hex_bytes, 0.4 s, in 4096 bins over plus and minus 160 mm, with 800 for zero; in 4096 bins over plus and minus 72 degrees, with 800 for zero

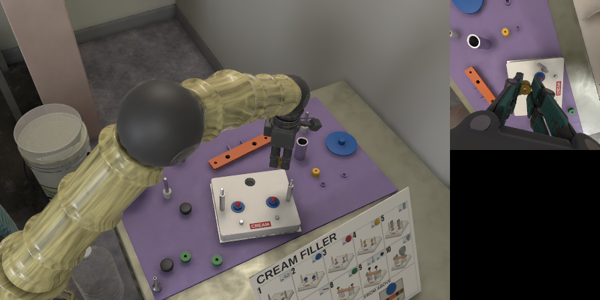R 145 959 764, 0 100 1, -23 1 -97, 19. Base. Camera 1132, 0 77 64, 100 0 0

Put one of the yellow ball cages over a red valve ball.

7DCA2FAB67FF7FA755FFF7FF800801
